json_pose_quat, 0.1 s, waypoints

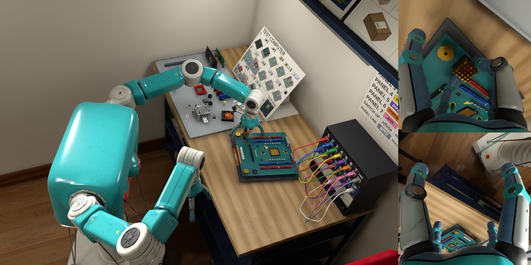R 367 -177 242, 0 -1 -100, -24 97 -1, 126, tips 0 -73 123, 72 0 123, 0 72 123, -72 0 123. L 607 323 50, 0 -1 -100, -15 99 -1, 28, tips 0 22 123, 75 0 122, 0 -19 122, -75 0 122. Base. Camera 381 -867 1326, 0 68 -73, 100 5 5
{"right": {"position": [0.367, -0.177, 0.242], "rotation": [0.000, 0.119, -0.993, 0.003], "gripper": 0.126, "thumb": [0.000, -0.073, 0.123], "index": [0.072, 0.000, 0.123], "middle": [0.000, 0.072, 0.123], "ring": [-0.072, 0.000, 0.123]}, "left": {"position": [0.607, 0.323, 0.050], "rotation": [0.001, 0.075, -0.997, 0.004], "gripper": 0.028, "thumb": [0.000, 0.022, 0.123], "index": [0.075, 0.000, 0.122], "middle": [0.000, -0.019, 0.122], "ring": [-0.075, 0.000, 0.122]}, "base": [0.000, 0.000, 0.000]}

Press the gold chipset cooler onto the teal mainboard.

{"right": {"rotation": [0.001, 0.113, -0.994, 0.003]}, "left": {"position": [0.606, 0.323, 0.050], "index": [0.077, 0.000, 0.121], "middle": [0.000, -0.020, 0.122], "ring": [-0.077, 0.000, 0.122]}}
